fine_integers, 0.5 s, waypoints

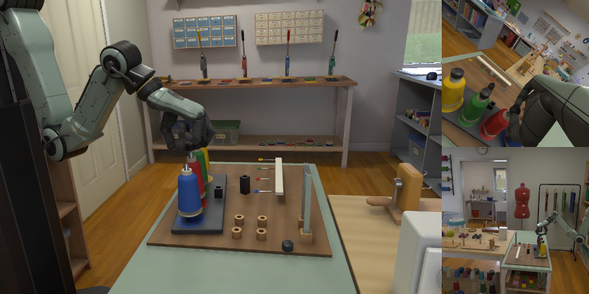R 548 -24 1033, 5 1 -100, 97 25 5, 9, tips 22 36 128, 24 74 130, 8 54 78, -13 50 69. Camera 846 -699 1282, -30 90 -31, 95 30 -4
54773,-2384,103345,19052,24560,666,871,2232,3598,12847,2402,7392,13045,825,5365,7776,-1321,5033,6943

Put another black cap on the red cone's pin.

54800,-2317,102056,19062,24551,676,0,2229,3833,12729,2470,7001,12868,825,5367,7767,-1318,4997,7017
